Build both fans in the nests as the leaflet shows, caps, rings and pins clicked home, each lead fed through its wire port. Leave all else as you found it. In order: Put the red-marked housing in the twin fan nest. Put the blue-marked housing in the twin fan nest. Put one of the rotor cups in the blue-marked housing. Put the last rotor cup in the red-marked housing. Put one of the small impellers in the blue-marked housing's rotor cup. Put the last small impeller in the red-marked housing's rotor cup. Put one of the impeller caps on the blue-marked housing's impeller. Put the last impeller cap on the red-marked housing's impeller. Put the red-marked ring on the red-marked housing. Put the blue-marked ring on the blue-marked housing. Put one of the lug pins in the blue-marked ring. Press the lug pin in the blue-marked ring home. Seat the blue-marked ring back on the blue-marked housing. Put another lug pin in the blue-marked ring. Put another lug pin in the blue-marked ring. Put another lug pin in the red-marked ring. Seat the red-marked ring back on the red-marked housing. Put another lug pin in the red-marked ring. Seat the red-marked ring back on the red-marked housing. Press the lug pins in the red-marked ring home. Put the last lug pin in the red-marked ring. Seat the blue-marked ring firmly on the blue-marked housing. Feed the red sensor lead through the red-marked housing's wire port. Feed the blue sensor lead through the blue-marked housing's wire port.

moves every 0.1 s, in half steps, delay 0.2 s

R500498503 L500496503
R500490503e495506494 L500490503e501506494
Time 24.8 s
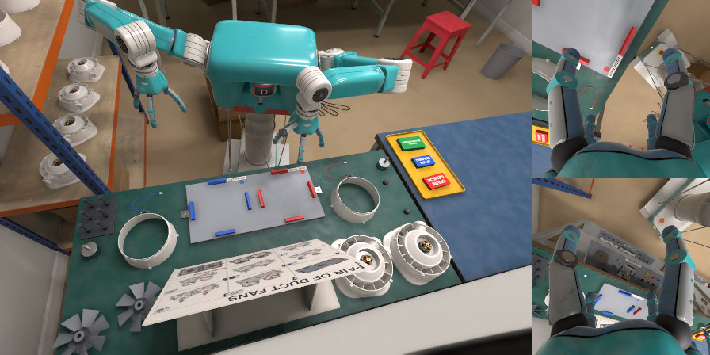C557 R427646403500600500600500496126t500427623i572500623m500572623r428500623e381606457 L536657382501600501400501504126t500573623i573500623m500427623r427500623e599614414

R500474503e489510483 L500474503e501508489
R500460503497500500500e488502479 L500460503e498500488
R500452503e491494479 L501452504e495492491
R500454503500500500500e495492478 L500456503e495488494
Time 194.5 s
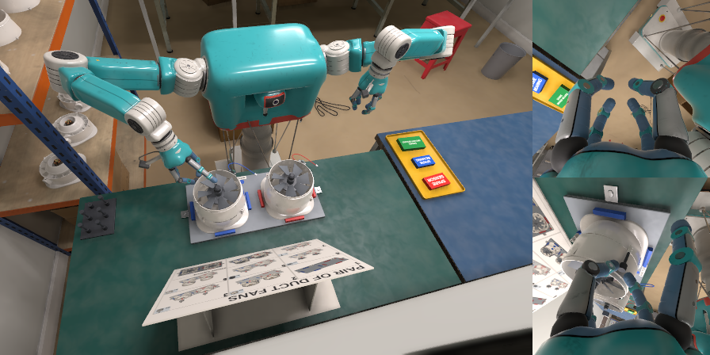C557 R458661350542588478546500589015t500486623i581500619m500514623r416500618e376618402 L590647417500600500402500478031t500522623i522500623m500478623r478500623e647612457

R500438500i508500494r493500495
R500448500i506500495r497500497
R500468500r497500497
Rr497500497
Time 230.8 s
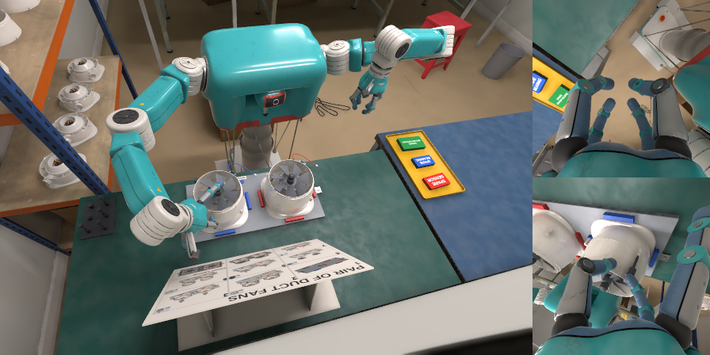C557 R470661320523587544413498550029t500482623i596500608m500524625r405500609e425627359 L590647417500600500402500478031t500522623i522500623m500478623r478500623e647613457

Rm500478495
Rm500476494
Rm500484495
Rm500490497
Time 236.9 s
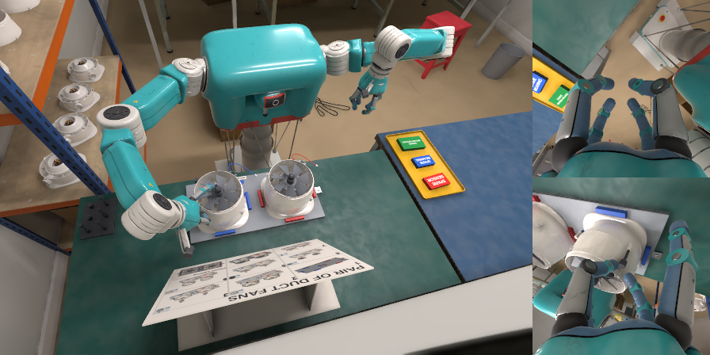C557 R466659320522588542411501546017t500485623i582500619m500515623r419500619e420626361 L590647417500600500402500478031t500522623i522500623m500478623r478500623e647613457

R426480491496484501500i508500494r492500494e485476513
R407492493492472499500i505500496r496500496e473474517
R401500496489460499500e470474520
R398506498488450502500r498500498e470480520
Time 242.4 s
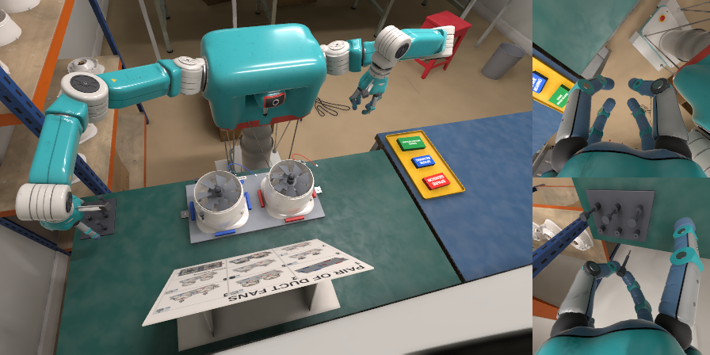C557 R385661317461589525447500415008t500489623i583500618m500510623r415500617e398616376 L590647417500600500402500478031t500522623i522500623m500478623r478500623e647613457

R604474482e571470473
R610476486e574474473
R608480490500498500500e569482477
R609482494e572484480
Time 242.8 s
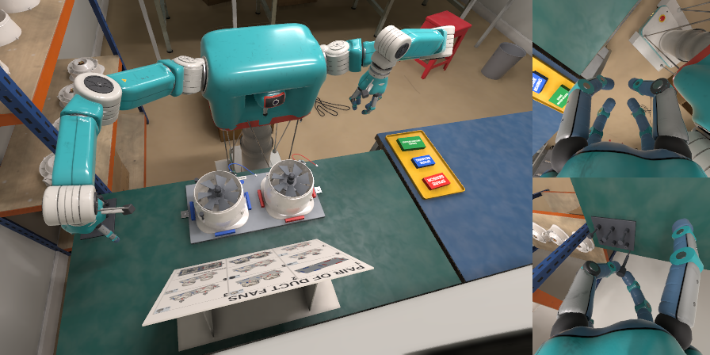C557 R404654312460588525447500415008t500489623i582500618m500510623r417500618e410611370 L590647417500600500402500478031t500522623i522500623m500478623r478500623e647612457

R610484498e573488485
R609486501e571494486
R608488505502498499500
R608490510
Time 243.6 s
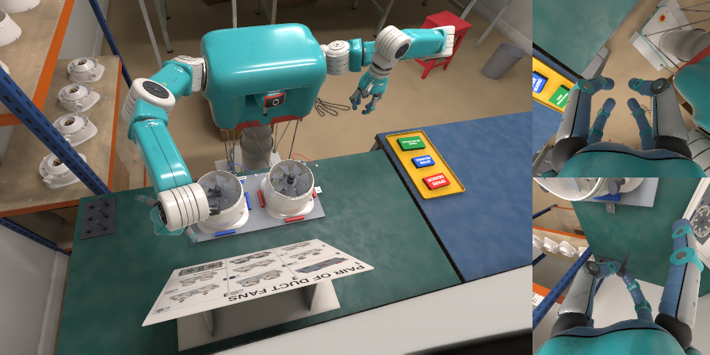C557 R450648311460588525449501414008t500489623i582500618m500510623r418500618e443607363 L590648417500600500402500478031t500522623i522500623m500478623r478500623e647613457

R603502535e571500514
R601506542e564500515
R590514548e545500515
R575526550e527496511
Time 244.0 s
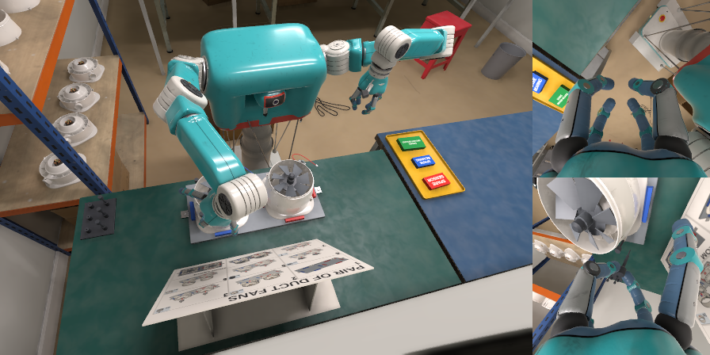C557 R474648316459588524449500414008t500489623i582500618m500510623r418500618e460607366 L590647417500600500402500478031t500522623i522500623m500478623r478500623e647612457

R548530546502498499500
R519532533
R500524518
hold
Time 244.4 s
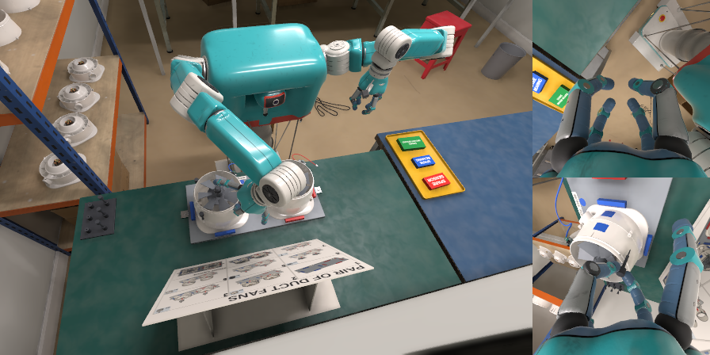C557 R494654327459588524450500413008t500489623i582500618m500510623r418500618e467606368 L590648417500600500402500478031t500522623i522500623m500478623r478500623e647612457

R500498503
hold
hold
R510498500498500501500
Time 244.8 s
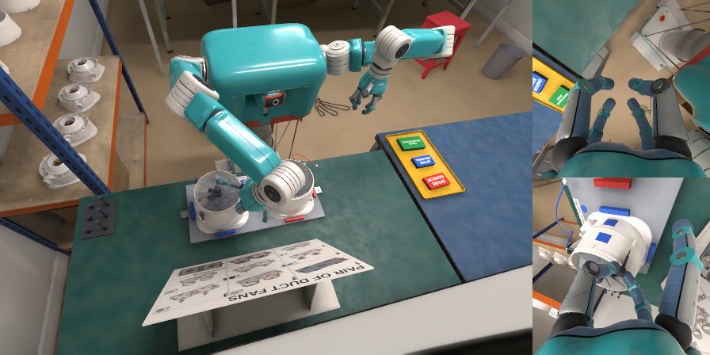C557 R494657329459588524450501413008t500489623i582500618m500510623r418500618e465605368 L590647417500600500402500478031t500522623i522500623m500478623r478500623e647612457

R518498500495500504500
R511500501
R496504501
R490506500
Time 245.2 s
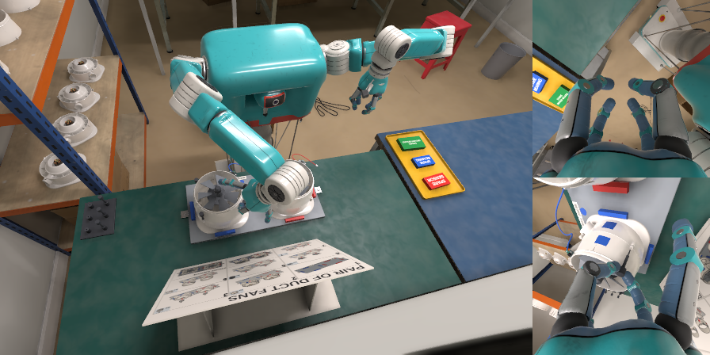C557 R496657329458588523450499413008t500489623i582500618m500510623r418500618e467606368 L590648417500600500402500478031t500522623i522500623m500478623r478500623e647612457

R490506500
R491506502
R488508502
R493506501
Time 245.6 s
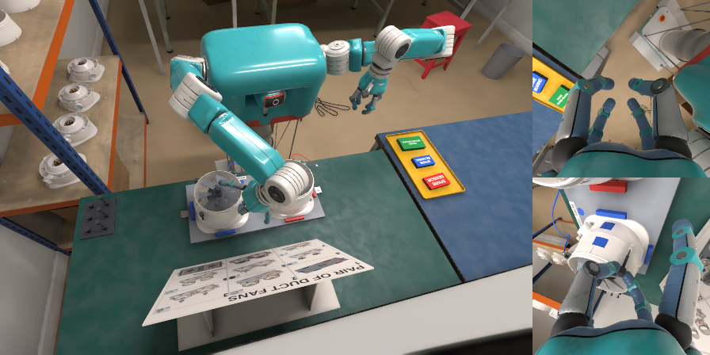C557 R496659329458588522450498413008t500489623i582500618m500510623r418500618e466606368 L590647417500600500402500478031t500522623i522500623m500478623r478500623e647612457

R498502501
hold
hold
hold
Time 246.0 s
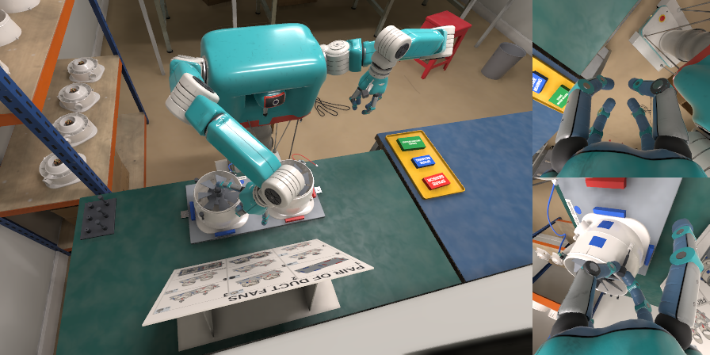C557 R494661329458588522450498413008t500489622i582500618m500510623r418500618e465606367 L590647417500600500402500478031t500522623i522500623m500478623r478500623e647612457

R500500503
hold
R498500501i499500500r501500501
hold
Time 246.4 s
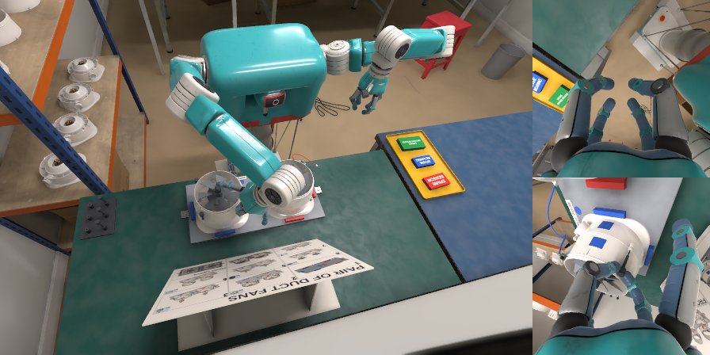C557 R494661329458588522450498413008t500489622i582500618m500510623r418500618e465606367 L590647417500600500402500478031t500522623i522500623m500478623r478500623e647612457

Rt500505497i499500501m500493496r502500501
Rt500506497i498500501m500491495r502500501
Rt500507496i497500502m500489494r503500501
Rt500504498m500494497r503500501
R500500503i499500501r501500500
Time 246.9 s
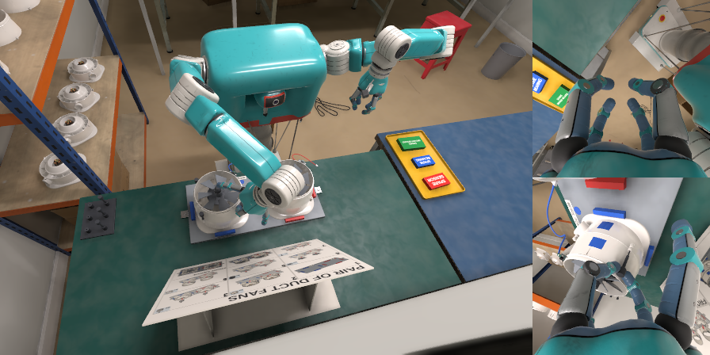C557 R494661329458588522450498413007t500489622i580500619m500510623r420500620e465606367 L590647417500600500402500478031t500522623i522500623m500478623r478500623e647612457

R500508503i501500500r499500500
R498514501t500505498i501500500m500492496
R498512501t500507497i499500500m500490495r501500501
Rt500508496m500489494r503500501
Rt500509496i498500501m500488494
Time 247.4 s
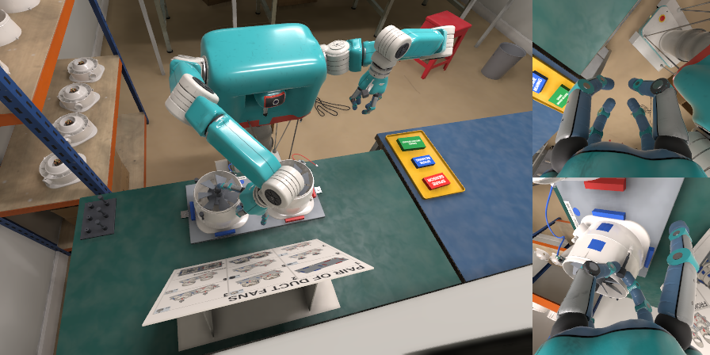C557 R494663329458588522450498413007t500489622i580500620m500510622r420500620e465606367 L590647417500600500402500478031t500522623i522500623m500478623r478500623e647612457

R500502500t500509495i498500501m500486493r503500501
Rt500510495i498500501m500485492
Ri498500501
Rt500507496m500489494
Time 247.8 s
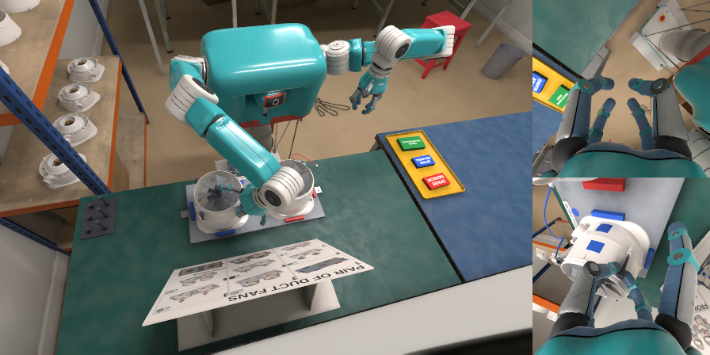C557 R494663329458588522450498413006t500490622i578500621m500510622r424500621e464607367 L590647417500600500402500478031t500522623i522500623m500478623r478500623e647612457

Rt500502499i501500500m500496499
R498500501t500499500m500501500r499500500
R498498501t500498500m500502500
R500494500t500497500m500503500
R501480502t500496500m500504500
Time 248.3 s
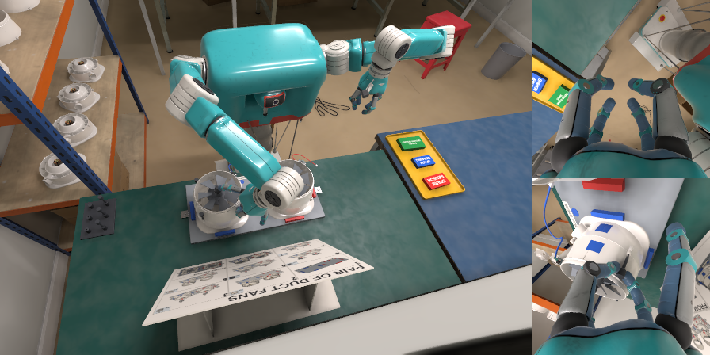C557 R494663329458588522450498413008t500489622i577500621m500510623r424500621e464607367 L590647417500600500402500478031t500522623i522500623m500478623r478500623e647612457

R501466504t500495500i509500495m500505500r491500495
R502466509t500497500i511500494m500505500r488500493
R504478512i510500493r487500492
R507490515t500499501i507500495r489500492
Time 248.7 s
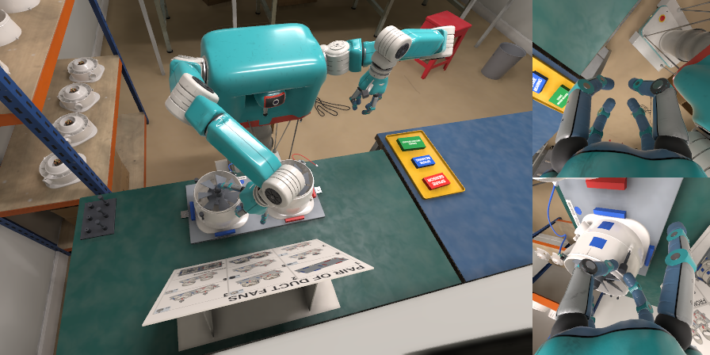C557 R494660329458588522450498413016t500484622i579500621m500514623r422500621e465605367 L590647417500600500402500478031t500522623i522500623m500478623r478500623e647612457

R508498516i504500497r492500493
R506504511i505500496r494500495
R502510506
R500512503i503500497
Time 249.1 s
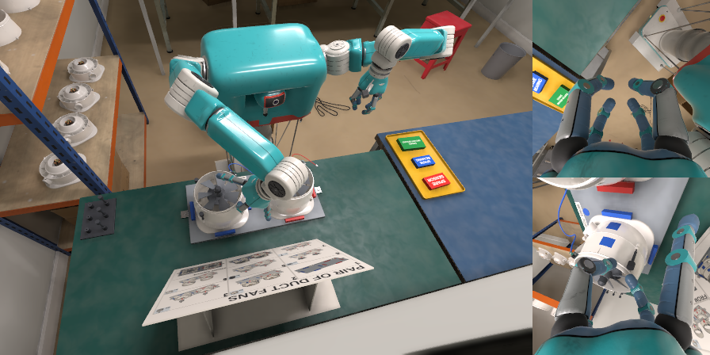C557 R495658332458588522450498413021t500483623i588500616m500517623r409500613e464603368 L590647417500600500402500478031t500522623i522500623m500478623r478500623e647612457

R498512501i504500497
R500514500
R500516500m500504503
R498516501i503500497m500507505
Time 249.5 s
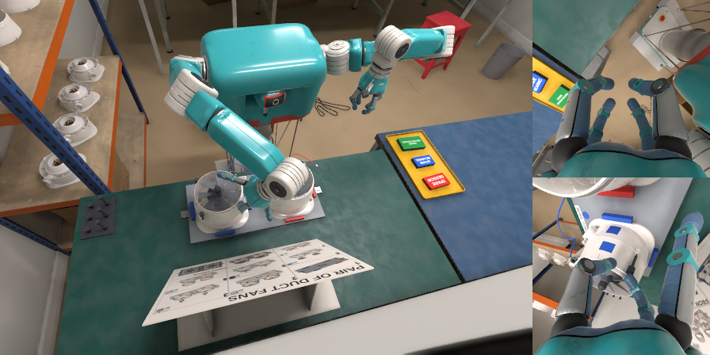C557 R496660333458588522450498413019t500482623i590500614m500514621r404500609e464604368 L590647417500600500402500478031t500522623i522500623m500478623r478500623e647612457

R498516501i503500497m500511507
Ri503500497m500514508
Rm500517509
Ri503500497m500519510
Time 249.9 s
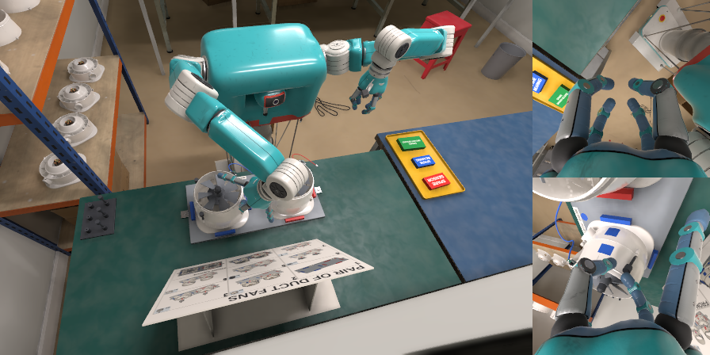C557 R496661333458588521450497413013t500482623i593500612m500508618r404500609e464605368 L590647417500600500402500478031t500522623i522500623m500478623r478500623e647612457

R497516500502500499500m500521510
Rm500523510e501500502
Ri505500495m500525510
Rm500527511
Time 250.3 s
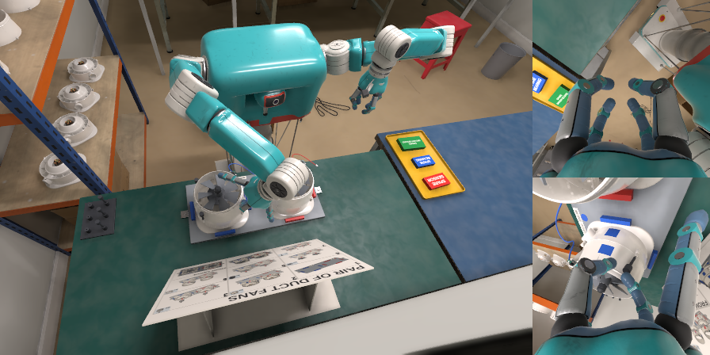C557 R496661333458588521450497413013t500482623i592500612m500509618r404500609e464604368 L590647417500600500402500478031t500522623i522500623m500478623r478500623e647612457

Rm500529511
Ri503500497m500531511
Ri503500497m500533510
Rm500534510
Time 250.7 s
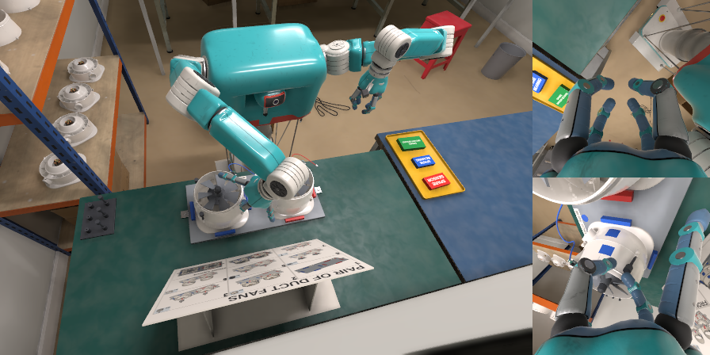C557 R497660333459589521450497413014t500482623i593500611m500510619r404500609e465604369 L590647417500600500402500478031t500522623i522500623m500478623r478500623e647613457

Rm500535509
Rm500536509
Rm500538509
Rm500538508
R492522496m500538508
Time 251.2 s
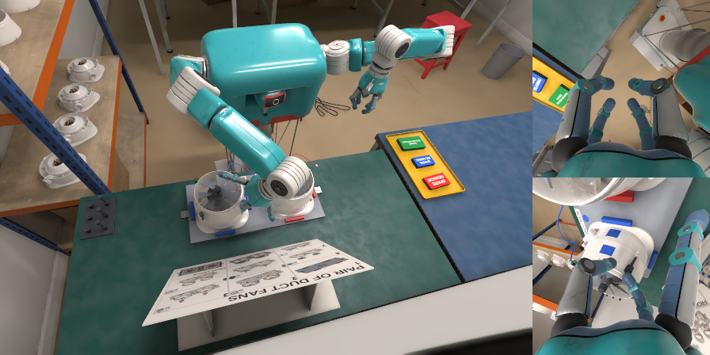C557 R497660333459589521450497413016t500482623i593500612m500512620r404500609e465603369 L590647418500600500402500478031t500522623i522500623m500478623r478500623e647613457

Rm500537507
Rm500521503
Rm500483497
Rm500473495
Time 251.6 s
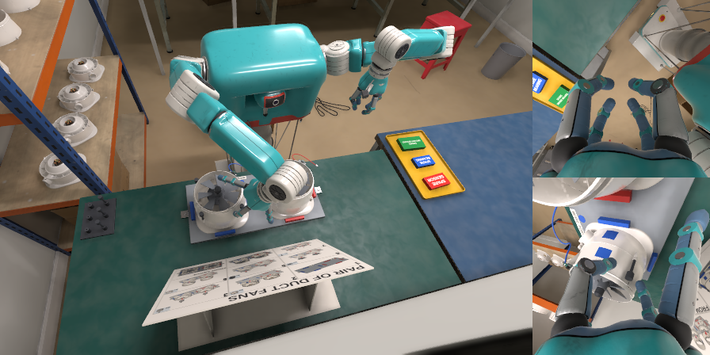C557 R496663332458588522450498413050t500482624i593500612m500546629r404500609e465604368 L590648417500600500402500478031t500522623i522500623m500478623r478500623e647613457

Rm500475495
R500496500m500486496
R500484503m500492498
R498472501m500492498
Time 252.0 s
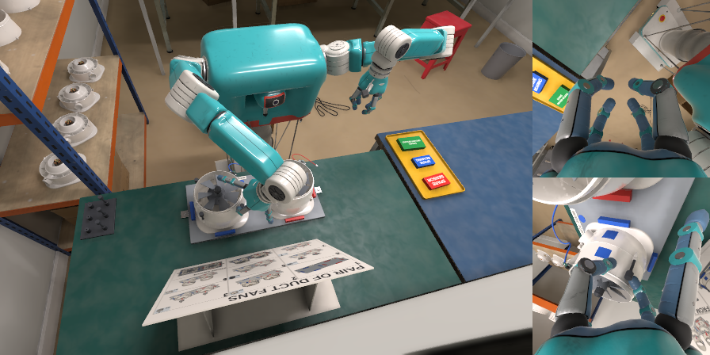C557 R496663332458588522450498413029t500482624i593500612m500524625r404500609e465604368 L590647417500600500402500478031t500522623i522500623m500478623r478500623e647612457

R495478494500498500500m500492497
R491494486502496499500
R490510485502496499500m500499500
R491516489502496499500m500502501
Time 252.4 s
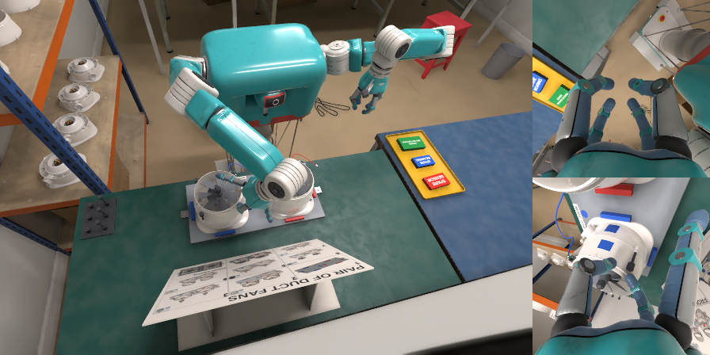C557 R495659331458588522451498413021t500482623i593500612m500516623r404500609e465603368 L590647417500600500402500478031t500522623i522500623m500478623r478500623e647612457

R496516495
R499514498
R498508501
hold
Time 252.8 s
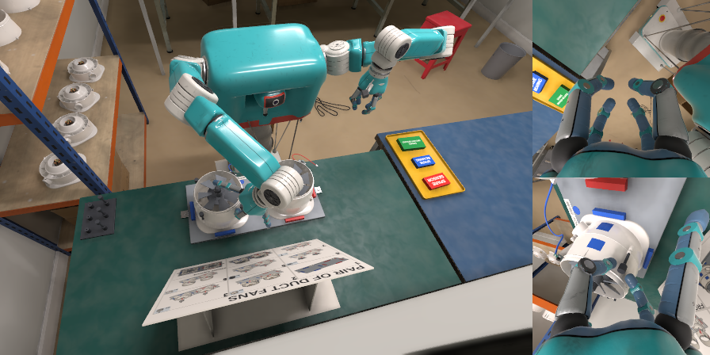C557 R494663329459588522453500412022t500482623i593500612m500517623r404500609e464606367 L590647417500600500402500478031t500522623i522500623m500478623r478500623e647612457

R500498503
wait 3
Rt500506500m500495500
hold
Rt500506500m500494500
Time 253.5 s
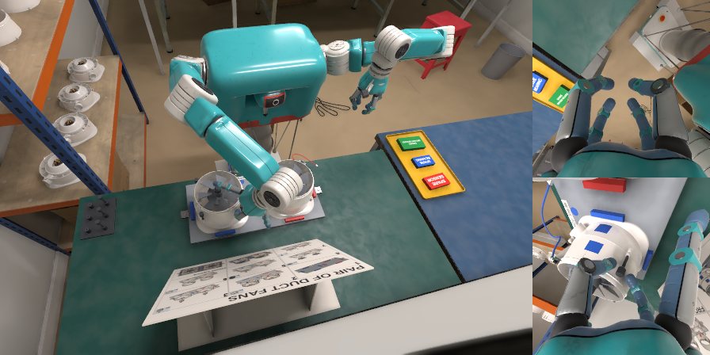C557 R494664329459588522453500412022t500482623i593500612m500518623r404500609e464607367 L590647417500600500402500478031t500522623i522500623m500478623r478500623e647612457

Rt500506500m500494500
Rt500506500m500494500
Rt500500499m500494499
Rt500504497m500494497
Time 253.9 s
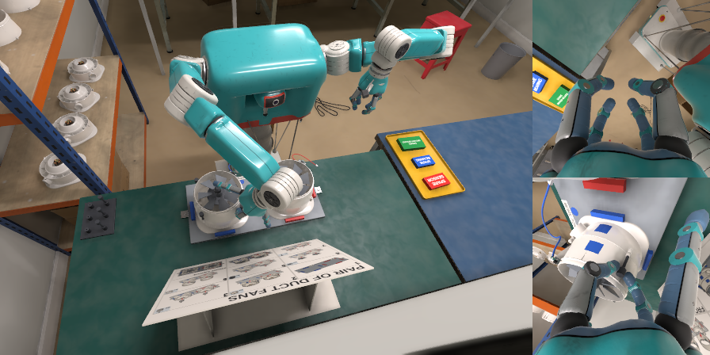C557 R494664329459588522453500412010t500488624i593500612m500512624r404500609e464607367 L590647417500600500402500478031t500522623i522500623m500478623r478500623e647612457

Rt500509495i501500499m500489493r503500503
Rt500513493i498500501m500485490r505500504
Ri496500503r505500504
R500494500t500510495i496500503m500487493r505500504
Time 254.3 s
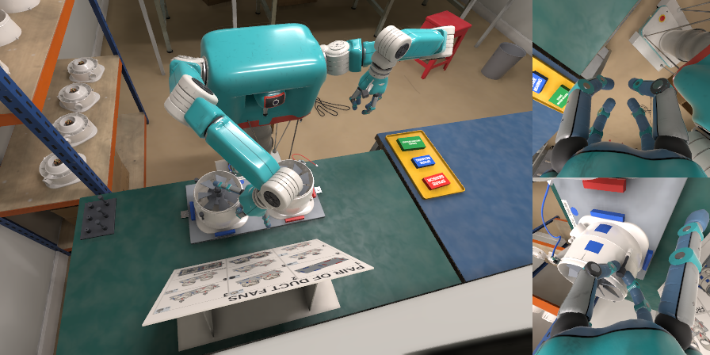C557 R494664329459588522453500412008t500489624i592500612m500510624r404500609e464607367 L590647417500600500402500478031t500522623i522500623m500478623r478500623e647613457

R500490500t500506497i498500502m500492496r505500504
Rm500493496r505500504
Rt500506497i502500499m500493496r505500504
Rm500492496r503500502
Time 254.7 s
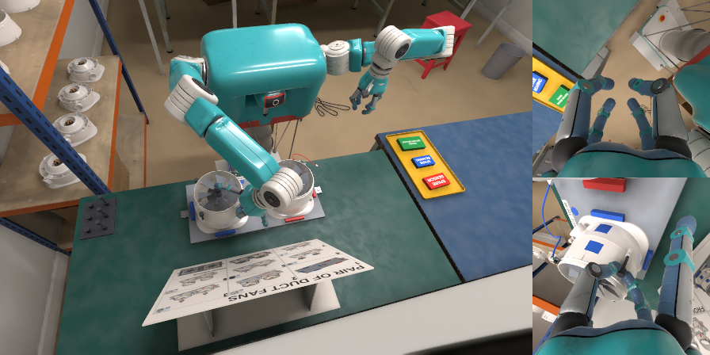C557 R494664329459588522453500412007t500490624i586500617m500510623r410500614e464607367 L590647417500600500402500478031t500522623i522500623m500478623r478500623e647613457

R500500503i502500499r500500499
R500502503t500507496m500490495
Rt500508496i499500500m500488494r498500499
Rt500506497i499500500m500492496
